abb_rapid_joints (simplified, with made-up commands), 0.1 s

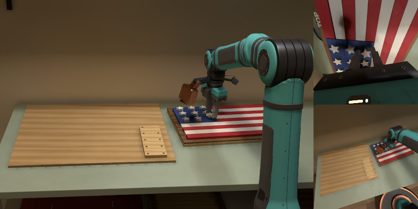R joints -20 8 106 0 66 -109, 674 222 57, 0 0 -100, -78 -63 0, 31. Camera -910 201 823, 89 14 -43, 17 -98 5
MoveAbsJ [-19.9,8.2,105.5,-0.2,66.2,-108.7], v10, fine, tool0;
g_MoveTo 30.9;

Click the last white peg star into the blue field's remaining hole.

MoveAbsJ [-20.5,8.0,105.8,-2.1,65.6,-107.3], v80, fine, tool0;
g_MoveTo 21.3;
